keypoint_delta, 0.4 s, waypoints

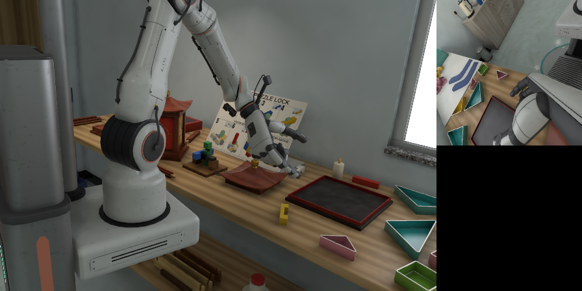R 270 405 1115, 88 46 6, -24 56 -79, 78, tips 21 -2 176, 21 134 178, 9 62 105, -14 57 93, -30 56 84. Base. Camera 585, 2 33 94, 100 -5 0

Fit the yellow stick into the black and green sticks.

R489518475473581485470505444t500500500i500500500m500500500r500500499l500500500 B500500500
